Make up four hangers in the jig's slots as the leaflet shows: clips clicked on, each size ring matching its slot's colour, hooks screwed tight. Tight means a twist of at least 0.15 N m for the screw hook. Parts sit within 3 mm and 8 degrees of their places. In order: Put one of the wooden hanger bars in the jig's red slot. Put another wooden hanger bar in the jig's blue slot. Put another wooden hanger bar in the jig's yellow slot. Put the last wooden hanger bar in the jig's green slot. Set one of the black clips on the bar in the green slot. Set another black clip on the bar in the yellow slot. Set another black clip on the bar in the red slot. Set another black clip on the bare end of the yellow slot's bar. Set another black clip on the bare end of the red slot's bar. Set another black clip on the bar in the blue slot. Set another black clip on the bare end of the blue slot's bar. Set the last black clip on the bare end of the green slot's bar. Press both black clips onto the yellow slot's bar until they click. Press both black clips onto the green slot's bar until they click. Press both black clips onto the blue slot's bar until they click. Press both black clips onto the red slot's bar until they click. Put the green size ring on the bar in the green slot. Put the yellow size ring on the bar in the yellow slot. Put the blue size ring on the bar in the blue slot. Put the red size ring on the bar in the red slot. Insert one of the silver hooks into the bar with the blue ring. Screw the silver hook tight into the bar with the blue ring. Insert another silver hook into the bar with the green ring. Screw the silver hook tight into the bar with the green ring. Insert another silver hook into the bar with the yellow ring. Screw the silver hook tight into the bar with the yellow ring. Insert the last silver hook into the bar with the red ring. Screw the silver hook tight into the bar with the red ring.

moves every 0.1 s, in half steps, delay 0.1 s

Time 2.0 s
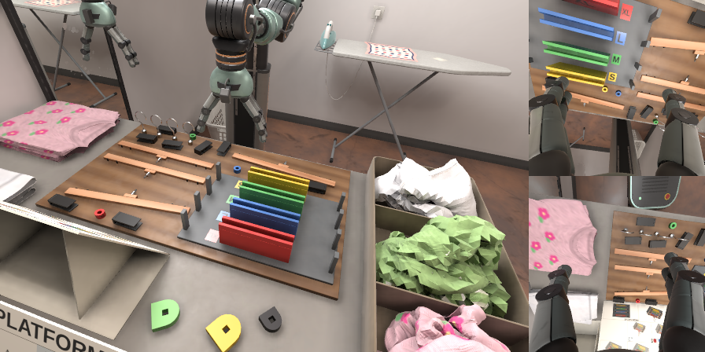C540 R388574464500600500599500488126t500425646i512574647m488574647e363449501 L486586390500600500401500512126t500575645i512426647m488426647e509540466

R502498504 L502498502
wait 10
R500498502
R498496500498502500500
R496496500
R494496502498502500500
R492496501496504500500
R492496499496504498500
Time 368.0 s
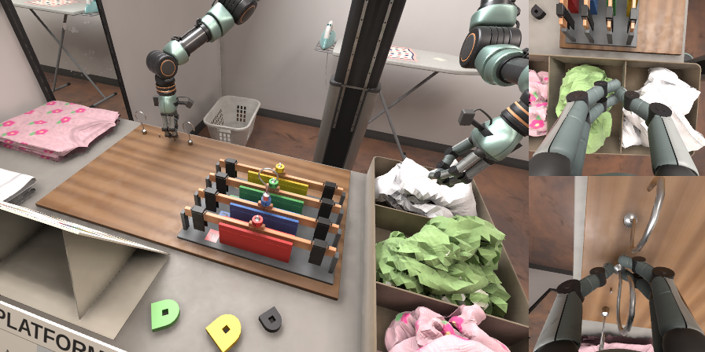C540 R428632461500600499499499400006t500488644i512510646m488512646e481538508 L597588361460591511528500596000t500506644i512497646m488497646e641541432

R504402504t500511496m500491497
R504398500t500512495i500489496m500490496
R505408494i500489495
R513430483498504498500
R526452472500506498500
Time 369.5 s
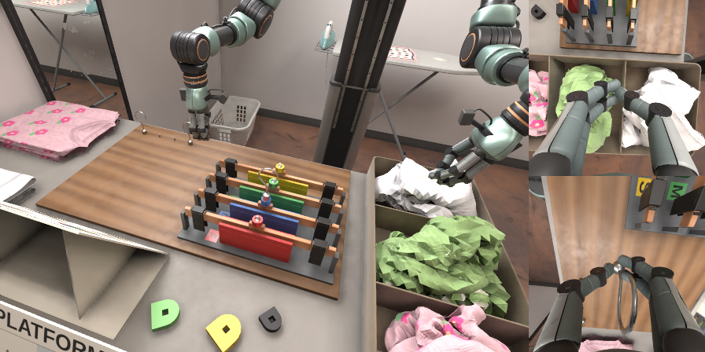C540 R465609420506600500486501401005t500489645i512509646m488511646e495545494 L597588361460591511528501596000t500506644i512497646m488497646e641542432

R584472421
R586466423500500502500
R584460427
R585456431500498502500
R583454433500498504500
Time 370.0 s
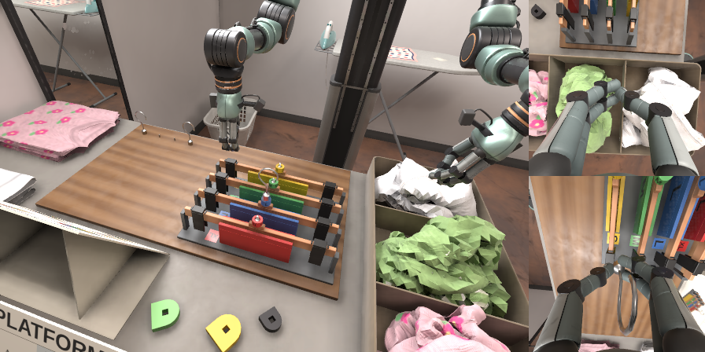C540 R488601399505600501487501401005t500489645i512509646m488511646e510544475 L598588361460591511528501596000t500506644i512497646m488497646e641542432

R583454435500498504500
R582464441498496504500
R570480452498496504500
R557500463498498504500
R538524479
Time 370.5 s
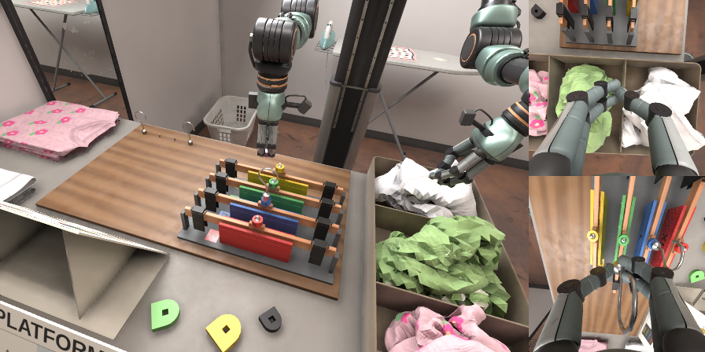C540 R509592382501600501489501401005t500489645i512509646m488511646e525537461 L598588361460591511528501596000t500506644i512497646m488497646e641542432

R523542490498498502500
R510550497
R502546502
R498532504
R500518504
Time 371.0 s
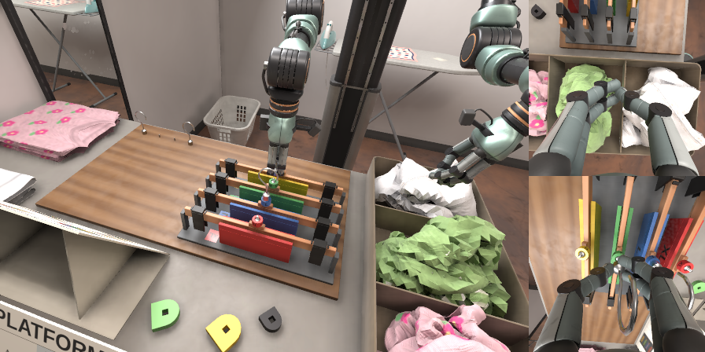C540 R513605380499600500490500400005t500489645i512509646m488511646e528535458 L598588361460591511528501596000t500506644i512497646m488497646e641542432

hold
R500498504
hold
hold
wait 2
R496498504
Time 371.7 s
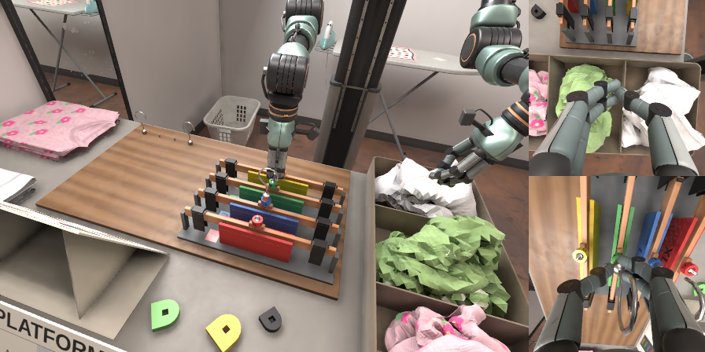C540 R513606380499600500490500400005t500489645i512509646m488511646e528535458 L598588361460591511528501596000t500506644i512497646m488497646e641542432

hold
hold
hold
R502500502500492498500
R502504500500486498500
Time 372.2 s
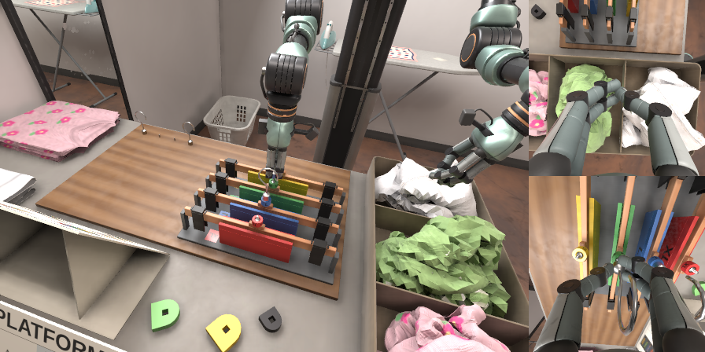C540 R512606380500600500491500400005t500489645i512509646m488511646e528535458 L598588361460591511528501596000t500506644i512497646m488497646e641542432

R500506502500490500500
R500508504500496500500
R502508504
R500504502
R500502504
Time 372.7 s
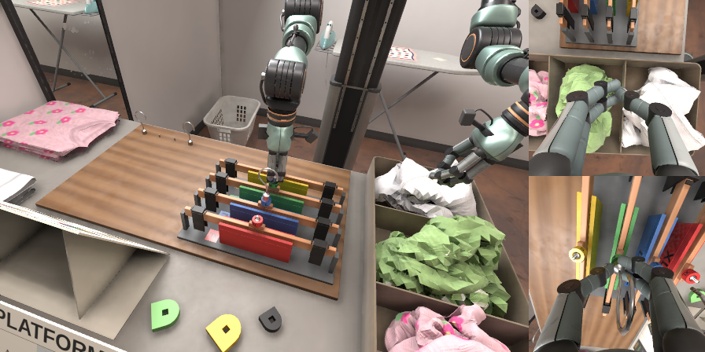C540 R513609380500600500497500400005t500488645i512509646m488511646e527534457 L598588361460591511528501596000t500506644i512497646m488497646e641542432

hold
hold
hold
R500500504500518500500
R502502504500540500500t500513494m500490496
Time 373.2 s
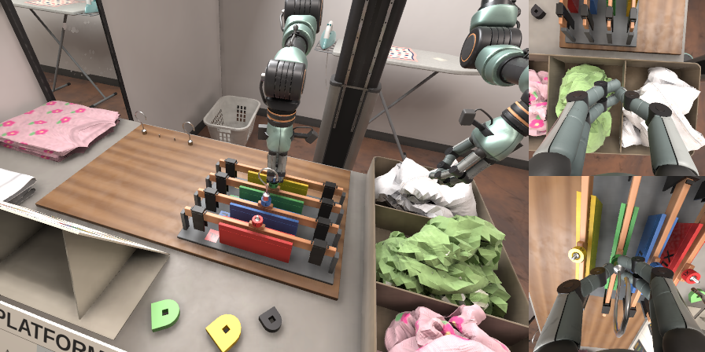C540 R513609380500600500495500400005t500488645i512509646m488511646e527534457 L598588361460591511528501596000t500506644i512497646m488497646e641542432

R502502502500570500500
R502502502500596500500
R502502502500610500500
R502500502500612500500
R500500502500610498500
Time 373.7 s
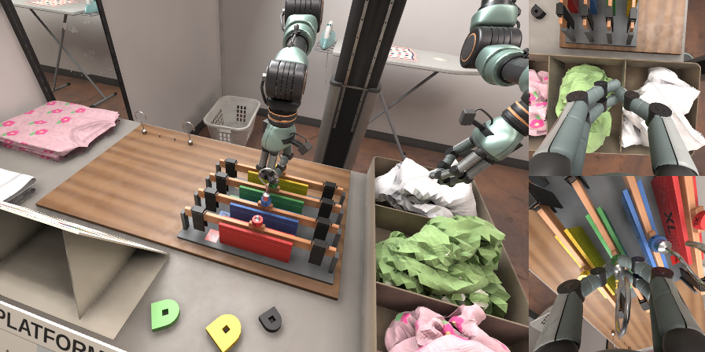C540 R513609379500600500426500433005t500489645i512509646m488511646e527533457 L598588361460591511528501596000t500506644i512497646m488497646e641542432

R500500502500612498500
R498500502500614500500
R498500502500612500500
R498500502500614500500
R496500502500610500500
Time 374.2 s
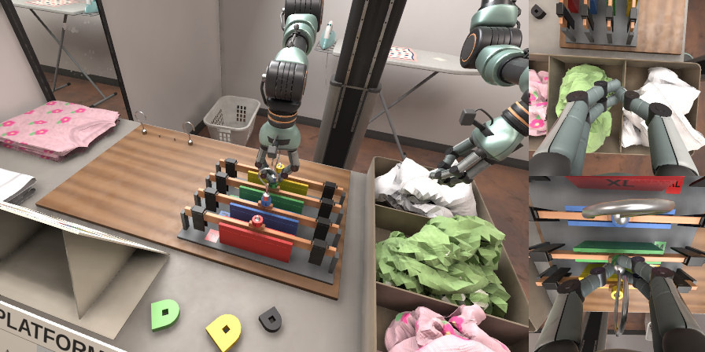C540 R513609379500600499409500540005t500488645i512509646m488511646e527533456 L598588361460591511528501596000t500506644i512497646m488497646e641542432

R496500502500612500500
R496500504500612498500t500510495i500493497m500492497
R496500504500614498500t500503498i500498499m500497499
R496500504500606500500t500499500i500501500m500501500
R496500504500566500500t500498500i500502500m500502500
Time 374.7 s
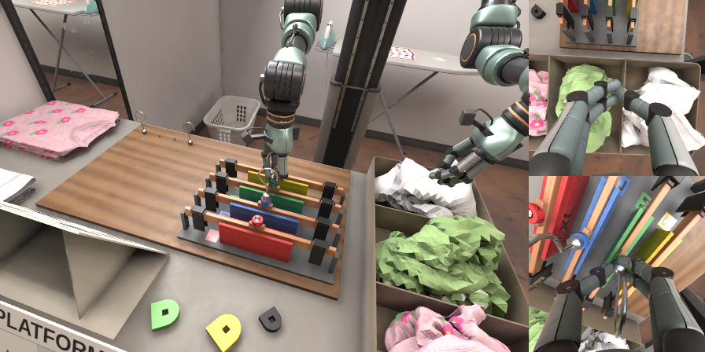C540 R512609379500600500478501598006t500487645i512509646m488511646e527532456 L598588361460591511528501596000t500506644i512497646m488497646e641542432

Rt500497500i500504500m500503500
Rt500497500i500505500m500504500
R500498504500502500500
R500496504i500504500m500502500
Rt500499500
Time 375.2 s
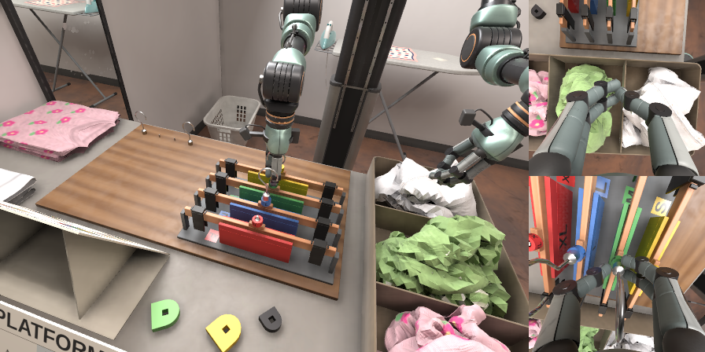C540 R512609379501600500498500600015t500483645i512514646m488516646e527532456 L598588361460591511528501596000t500506644i512497646m488497646e641542432

Ri500503501
Rt500499501m500501501
R502496504500474500500t500499501
R504494504500428502500
R504494504500398502500
R504496504500390500500
